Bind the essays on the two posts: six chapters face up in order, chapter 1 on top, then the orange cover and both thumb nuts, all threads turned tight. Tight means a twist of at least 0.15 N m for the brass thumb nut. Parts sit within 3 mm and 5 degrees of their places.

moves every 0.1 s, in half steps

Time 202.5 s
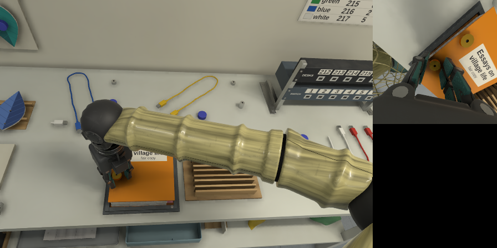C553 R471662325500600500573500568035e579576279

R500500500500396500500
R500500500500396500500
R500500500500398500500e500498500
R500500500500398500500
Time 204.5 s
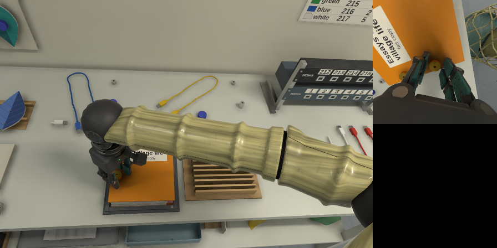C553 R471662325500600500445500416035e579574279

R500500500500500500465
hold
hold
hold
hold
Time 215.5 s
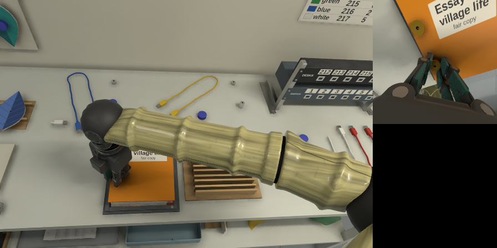C553 R471662325500600500579500438020e580578279

R502500500500552498500
R502500500500524500500
R502500500500506500500
hold
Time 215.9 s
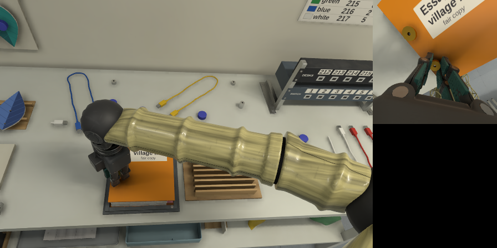C553 R471662325499600500567500426020e580579279

hold
R502500500500508498500
R502500500500522498500
R502500500500532500500
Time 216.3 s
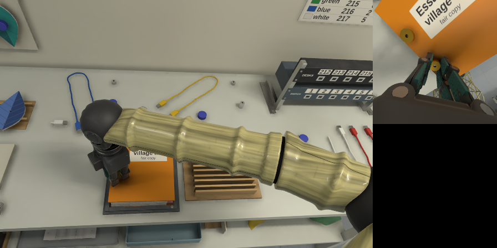C553 R471662325500600500562500421020e580579279

R502500500500534500500
R502500500500526500500
hold
hold
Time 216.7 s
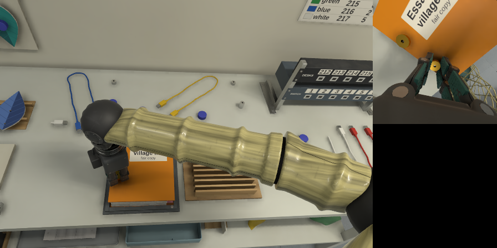C553 R471662325499600500548500412020e580579279

R502500500500504498500
R502500500500516498500
R502500500500528500500e502504498
R502500500500534500500
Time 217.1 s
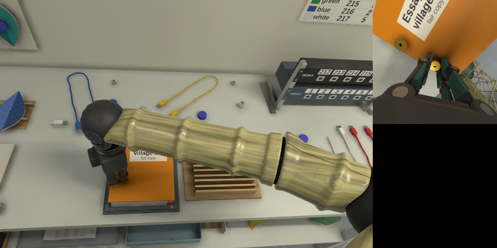C553 R471662325500600500536500407021e580579279

R502500500500534500500
R502500500500522498500
hold
hold
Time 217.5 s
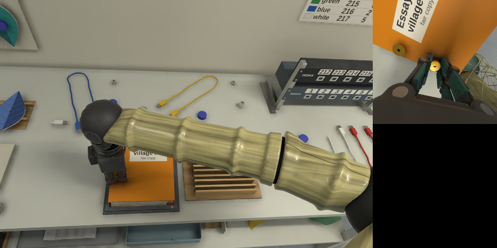C553 R471662325500600500525500403021e580579279

R502500500500502500529
hold
hold
hold
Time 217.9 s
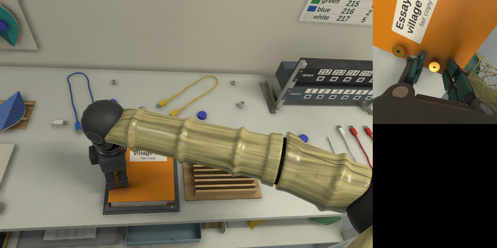C553 R471662325500600500524500403050e580579278

R498498498
R498490498
R500480500
R502462502502500500500e508484494
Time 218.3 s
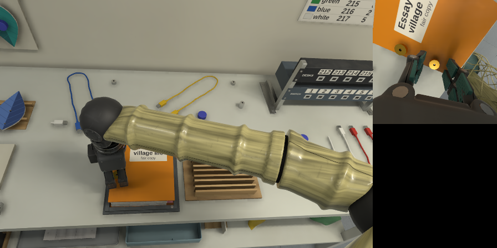C553 R471659325500600500524500403050e580578278

R506448504508500502503
R517446509518500503500
R525452512528500504505
R527458514532500506500
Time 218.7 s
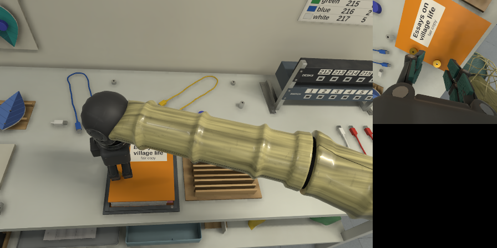C553 R475648327498599516524516404055e585572273

R527462514534500506500
R527462514534500506500
R527462514532500506504
R527462514532500506500e543502451
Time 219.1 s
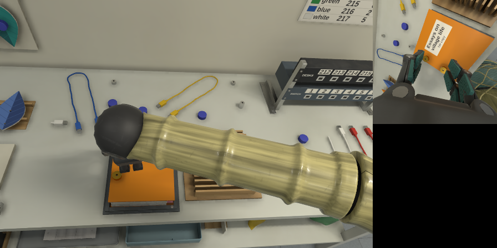C553 R481640330493592540522540411059e594569263

R527464512532500506500e537508454
R521470511526500504500e532510462
R514478507518500503500
R506490504510500501500
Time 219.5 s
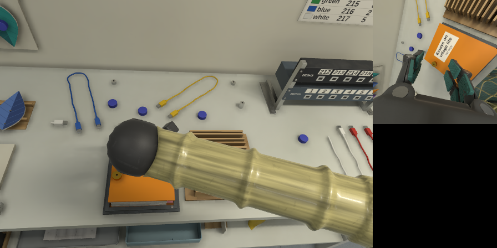C553 R485634332491584554521555419059e601570255

hold
hold
hold
hold
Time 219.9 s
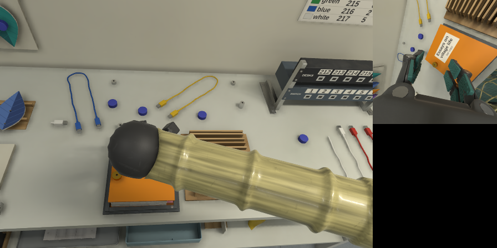C553 R485634332491583556521556420059e601570254

hold
hold
hold
hold
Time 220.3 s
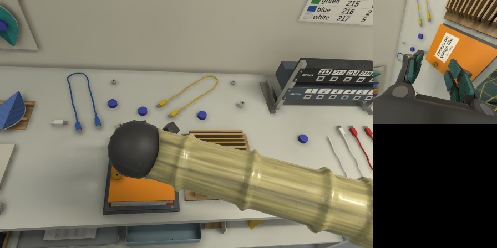C553 R485634332491583556521556420059e601570254

done
